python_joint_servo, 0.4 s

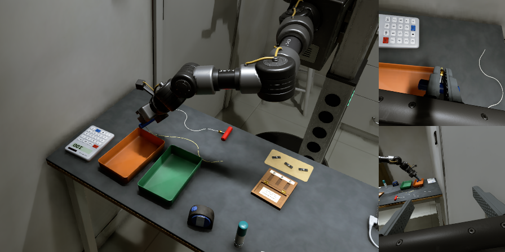R joints 49 39 -19 119 -57 13 -108, 504 -105 317, 19 98 -7, 98 -18 13, 110. L joints 69 106 -84 94 -40 16 -103, 387 700 95, 60 -11 -79, -17 -99 1, 8. Torso joints 641. Camera -193 1435 909, 36 -65 -67, -85 -52 6
right.servo_j([0.853, 0.673, -0.329, 2.084, -0.989, 0.234, -1.886])
right.gripper.move(0.110)
left.servo_j([1.210, 1.846, -1.458, 1.645, -0.694, 0.282, -1.804])
left.gripper.move(0.008)
torso.move(0.641)

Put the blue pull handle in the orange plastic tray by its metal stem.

right.servo_j([0.852, 0.673, -0.330, 2.083, -0.989, 0.234, -1.888])
left.servo_j([1.257, 1.820, -1.653, 1.518, -0.509, 0.219, -1.683])
left.gripper.move(0.000)
